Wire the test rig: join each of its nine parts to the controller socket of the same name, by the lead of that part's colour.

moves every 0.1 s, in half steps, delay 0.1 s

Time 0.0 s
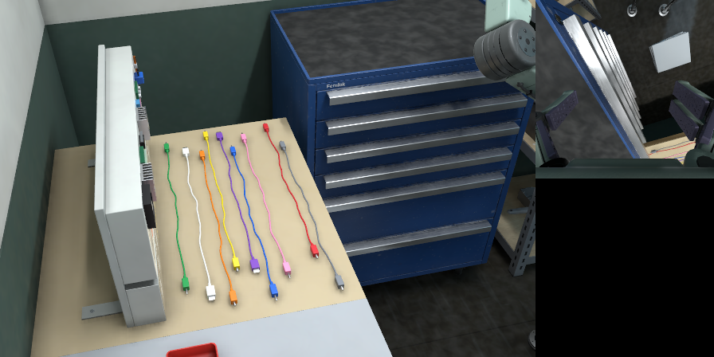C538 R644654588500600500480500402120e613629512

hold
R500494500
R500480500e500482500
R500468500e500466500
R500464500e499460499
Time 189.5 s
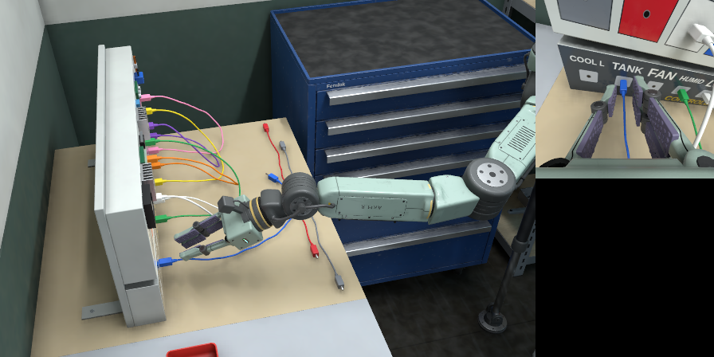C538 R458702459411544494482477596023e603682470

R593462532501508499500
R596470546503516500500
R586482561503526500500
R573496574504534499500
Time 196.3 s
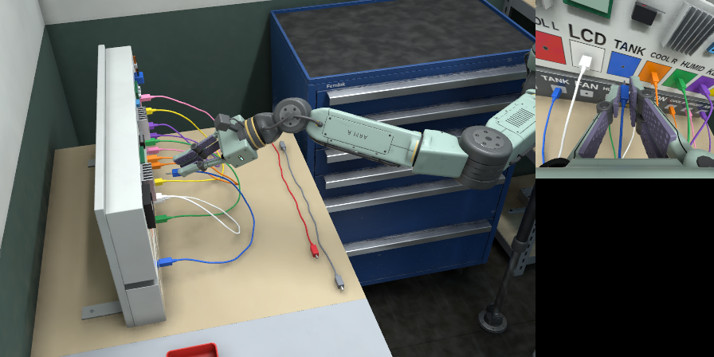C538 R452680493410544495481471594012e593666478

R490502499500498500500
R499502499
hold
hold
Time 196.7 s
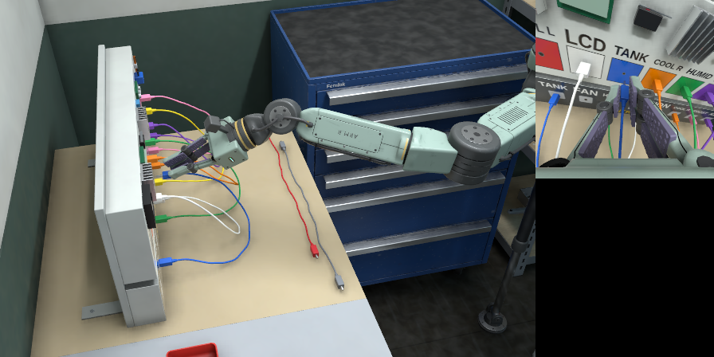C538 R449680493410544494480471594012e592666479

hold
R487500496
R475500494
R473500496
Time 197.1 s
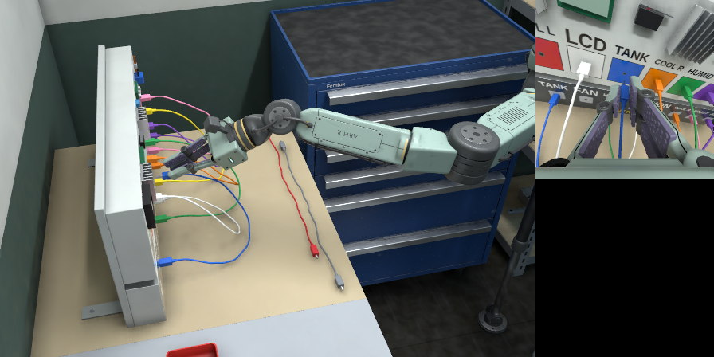C538 R448680492410544494480471594012e591666480

R482500496
R492500497
R496500499
hold
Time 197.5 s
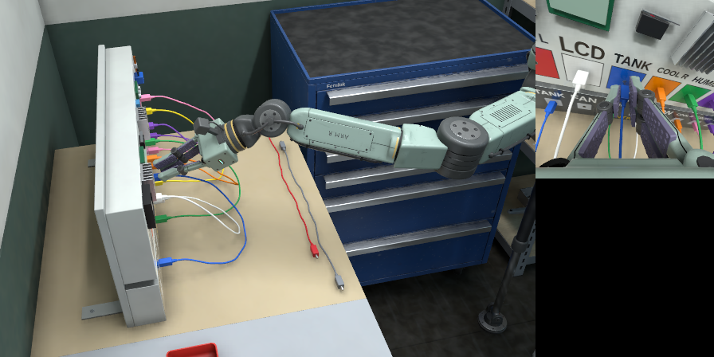C538 R444680491410544494480471594012e588666484

hold
R490500499
R480502497500500503500
R473504496
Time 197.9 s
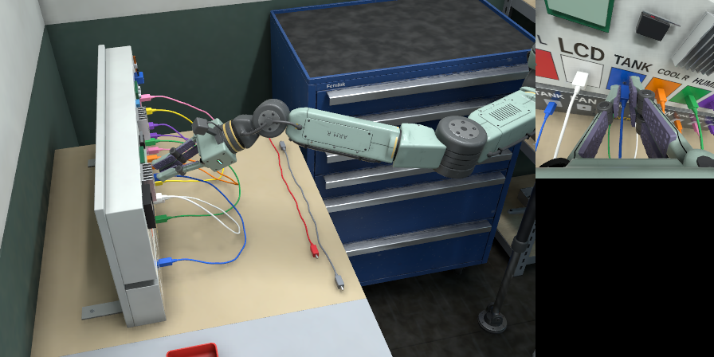C538 R443680491411544494480471594012e587666484

R473504496
R476506496499498504500
R482506499499498504500
hold
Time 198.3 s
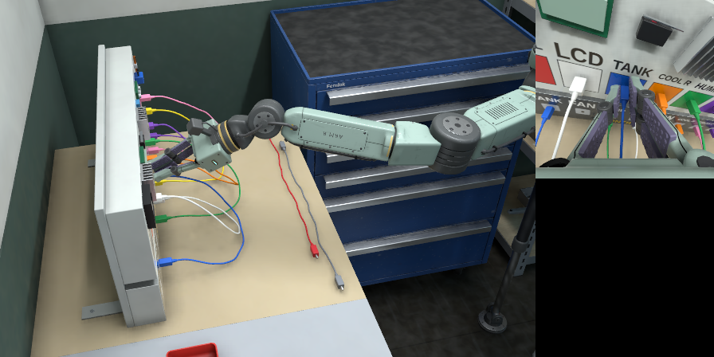C538 R441680491410544494480471594012e585666487

hold
R493504499501500501500
R501502501
R504502501500500500500
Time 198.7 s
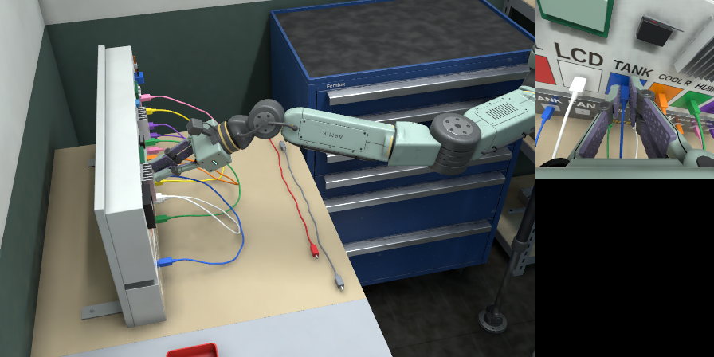C538 R441680491410543494480471593012e586666486

hold
hold
R501502501500500500511
hold
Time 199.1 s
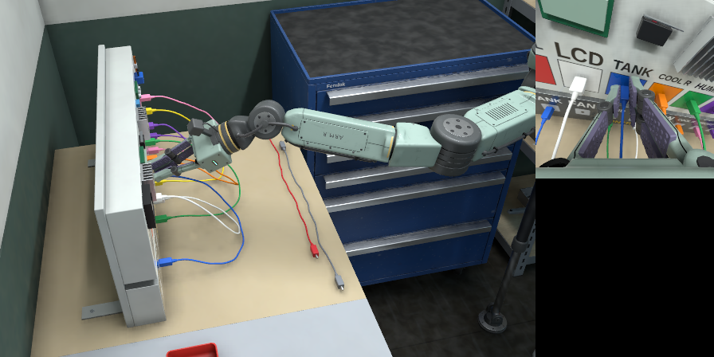C538 R441680491410543494480471593012e586666486

hold
hold
R506496500
R524482502500502497500
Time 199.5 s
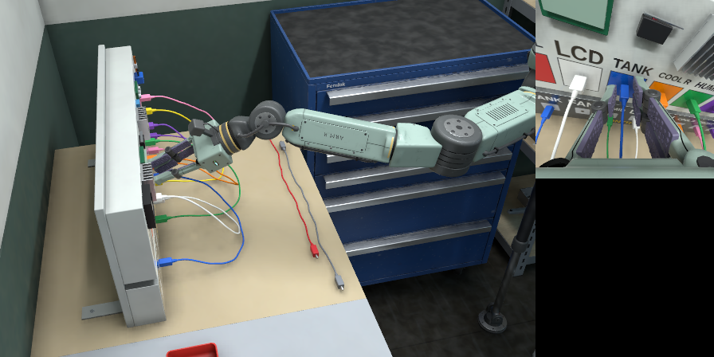C538 R441680491410543494480471593023e586666486

R544470507501504499500
R552470530500514500500
R548482557500526500500
R541496578501534499500
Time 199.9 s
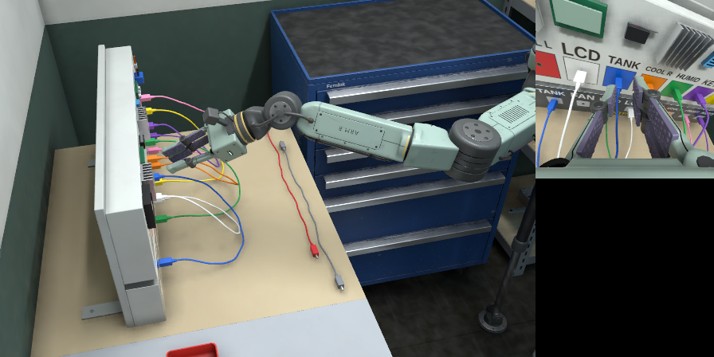C538 R450675495410543500486471595023e592664479

R538506586501538499500
R535514589501540499500
R535520589501542499500
R535528589501542499500
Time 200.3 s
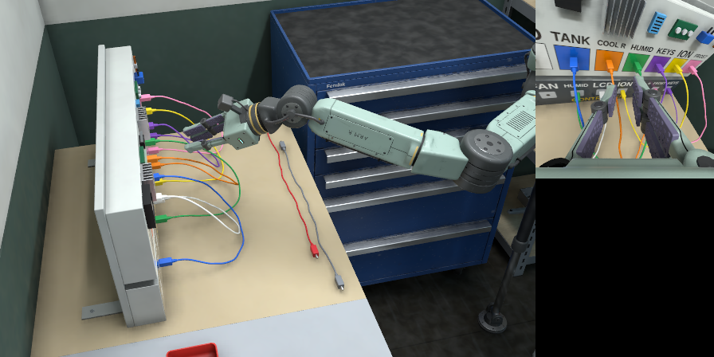C538 R458676513414544524512470595023e596668475

R534528585500540500500
R535532586500540500500
R535532584503538500500
R535534586501540499500
